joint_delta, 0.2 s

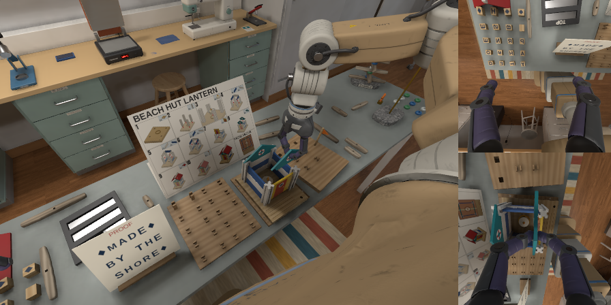R joints 109 70 -121 110 -77 2 -49, 306 -455 193, -3 -1 -100, -100 5 3, 0, tips 0 -8 145, 0 9 146. L joints 121 31 -102 115 -83 25 -97, 346 222 344, 0 0 -100, 0 -100 0, 126, tips 0 75 146, 0 -74 147. Torso joints 605. Base. Head -38 48. Camera 78 -49 677, 52 -41 -75, -62 -79 0

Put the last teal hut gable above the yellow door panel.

R473486505561518481585500t500516492i500476487 L501500501500500501500500 B500500500
